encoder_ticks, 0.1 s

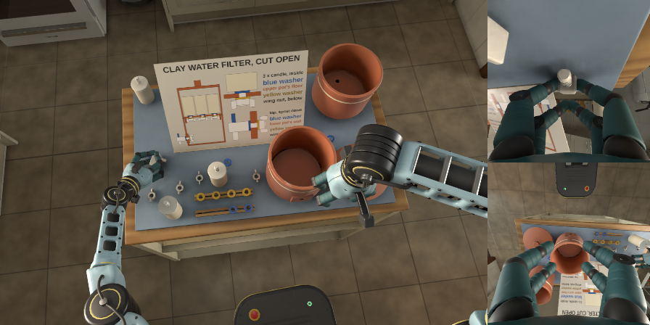R joints 150 24 -123 99 -38 84 146, 403 -81 1218, 0 0 -100, 0 100 0, 40, tips 19 -28 131, 19 28 131, -19 28 131, -19 -28 131. L joints 61 46 -87 47 -29 26 11, 682 350 863, 70 -41 -58, 50 87 0, 17, tips 19 15 130, 19 -18 131, -19 -5 130, -19 5 130. Torso joints 746. Base. Camera 258 139 1941, 32 -6 -95, -18 -98 0
3752,2317,649,3179,1616,2999,3709,40,19,-28,131,19,28,131,-19,28,131,-19,-28,131,2739,2573,1059,2580,1720,2349,2171,17,19,15,130,19,-18,131,-19,-5,130,-19,5,130,746,0,0,2048

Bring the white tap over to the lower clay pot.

3752,2317,649,3179,1616,2999,3709,40,19,-28,132,19,28,131,-19,28,131,-19,-28,131,2750,2583,1049,2596,1714,2345,2186,3,19,-6,120,19,16,112,-19,25,108,-19,-25,108,746,0,0,2048
